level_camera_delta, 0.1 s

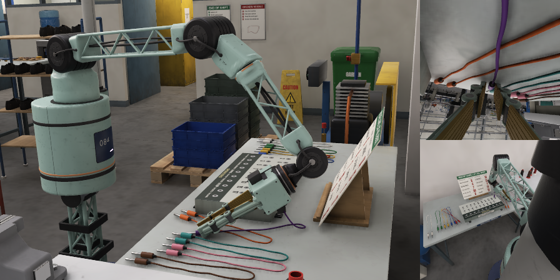R -30 608 1312, -86 50 -5, 5 0 -100, 21. Base. Camera 633, -1 26 96, 100 4 0

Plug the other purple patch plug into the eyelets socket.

R500500500500500500479 B500500500
